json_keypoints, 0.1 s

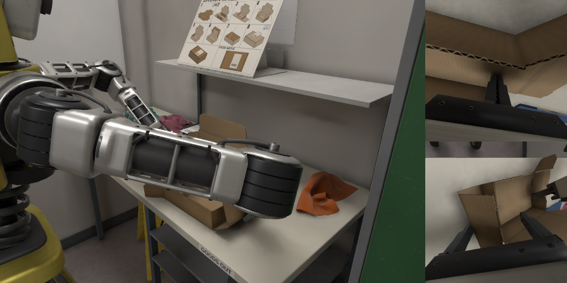R 467 -174 72, 6 56 -83, -9 83 55, 101. L 470 59 20, 42 2 -91, -6 100 -1, 3. Base. Camera -51 -666 550, 61 69 -39, 75 -66 0
{"right": {"points": [460.3, -241.3, 171.5, 472.9, -224.4, 38.7, 462.0, -124.2, 105.5]}, "left": {"points": [419.7, 56.5, 129.0, 469.8, 70.1, 20.3, 471.2, 47.6, 20.4]}, "base": [0.0, 0.0, 0.000]}

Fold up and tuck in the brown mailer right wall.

{"right": {"points": [460.9, -230.1, 178.6, 472.9, -206.9, 47.0, 461.4, -110.4, 118.0]}, "left": {"points": [417.6, 55.3, 119.0, 468.5, 67.3, 10.5, 469.3, 47.3, 10.5]}, "base": [0.1, 0.1, 0.000]}
